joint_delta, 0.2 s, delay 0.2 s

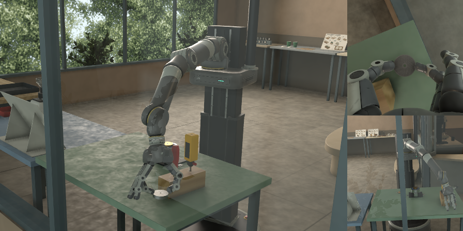R joints -2 88 18 35 -13 45 31, 882 181 859, 31 29 -91, 74 -67 4, 47, tips 0 -37 160, 30 96 176, 0 33 161, -30 105 172. Torso joints 915. Camera 2114 914 1529, -84 -47 -26, -49 87 2

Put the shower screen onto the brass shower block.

R518469530542460493521485t500505498i500499501m500491497r500494503
